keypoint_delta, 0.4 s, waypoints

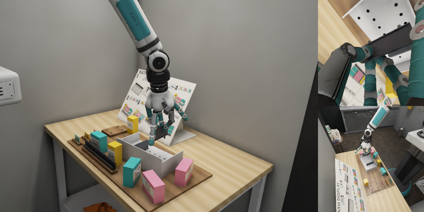R 30 360 833, 13 98 14, -75 0 66, 1, tips 0 -8 146, 96 -31 143, 6 7 147, -6 6 148, -96 -31 142. Base. Camera 518, 1 32 95, 100 -4 0

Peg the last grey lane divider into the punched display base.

R510563489495501500502501494t500508496i504499497m494493495r508491493l500500500 B500500500
